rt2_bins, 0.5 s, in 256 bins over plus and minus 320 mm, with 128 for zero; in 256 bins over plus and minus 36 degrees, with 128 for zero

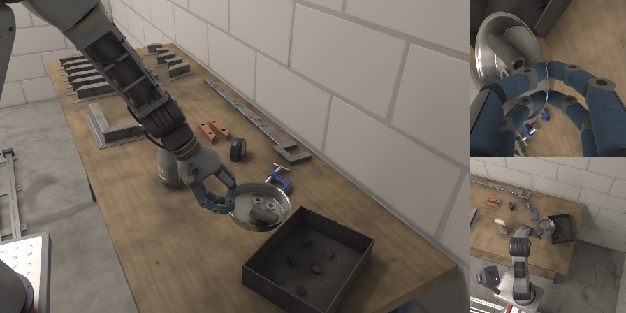R 727 100 1042, 46 -24 -85, -83 22 -51, 0, tips 17 -6 147, 18 6 146, -18 6 146, -18 -7 146. Base. Camera 504 -559 1623, 29 78 -55, 94 -34 0

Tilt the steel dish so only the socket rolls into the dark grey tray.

0 156 100 127 128 126 155 255 128 128 128 128 128 128 128 128 128 128 128 128 128 128 128
